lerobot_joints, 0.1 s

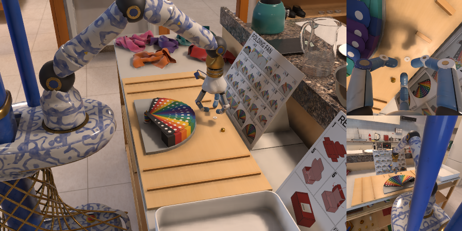R joints 9 43 13 85 -11 53 7, 595 -3 845, 0 0 -100, 100 0 0, 32, tips 0 -24 133, 21 12 132, -21 12 133. Torso joints 483. Base. Camera 216 -1170 1573, 16 84 -52, 98 -20 -2
{"j1.pos": 8.6, "j2.pos": 43.4, "j3.pos": 12.6, "j4.pos": 84.8, "j5.pos": -10.9, "j6.pos": 52.7, "j7.pos": 7.4, "grip.pos": 23, "thumb_x.pos": 0.0, "thumb_y.pos": -24.0, "thumb_z.pos": 132.8, "index_x.pos": 20.8, "index_y.pos": 12.0, "index_z.pos": 132.2, "middle_x.pos": -21.1, "middle_y.pos": 11.5, "middle_z.pos": 132.9, "t1.pos": 482.5, "forward.pos": 0.0, "left.pos": 0.0, "turn_left.pos": 0.0}

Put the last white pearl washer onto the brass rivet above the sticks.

{"j1.pos": 8.5, "j2.pos": 44.0, "j3.pos": 12.5, "j4.pos": 84.5, "j5.pos": -11.0, "j6.pos": 52.4, "j7.pos": 7.4, "grip.pos": 16, "thumb_x.pos": 0.0, "thumb_y.pos": -19.0, "thumb_z.pos": 132.8, "index_x.pos": 16.8, "index_y.pos": 10.0, "index_z.pos": 133.1, "middle_x.pos": -16.1, "middle_y.pos": 9.5, "middle_z.pos": 132.9, "t1.pos": 482.5, "forward.pos": 0.2, "left.pos": -0.1, "turn_left.pos": 0.0}
